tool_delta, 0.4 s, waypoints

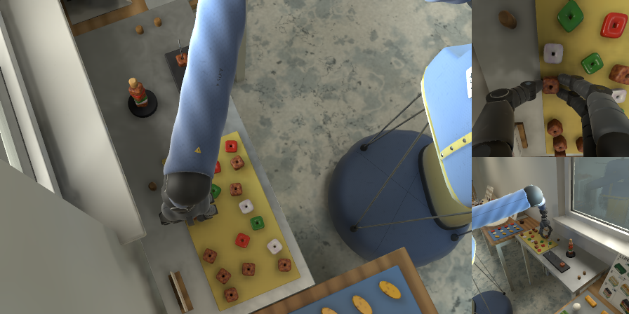R -113 1310 230, 0 100 0, 96 0 29, 24, tips 0 -24 176, 15 23 178, -15 22 178. Base. Camera 1342, 0 96 28, 100 0 0

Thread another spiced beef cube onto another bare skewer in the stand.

R502501476500500500486t500507498i500494498m500496499 B500500500
